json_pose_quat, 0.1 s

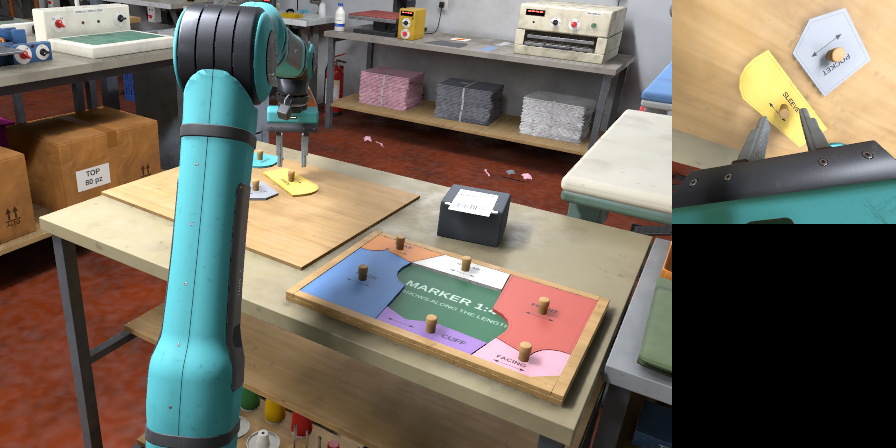R 820 199 862, 0 0 -100, -43 91 0, 42. Camera -429 -352 1322, 86 30 -41, 35 -94 5
{"arm": {"position": [0.820, 0.199, 0.862], "rotation": [0.002, 0.218, -0.976, 0.000], "gripper": 0.042}}

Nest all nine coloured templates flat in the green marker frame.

{"arm": {"position": [0.820, 0.200, 0.856]}}
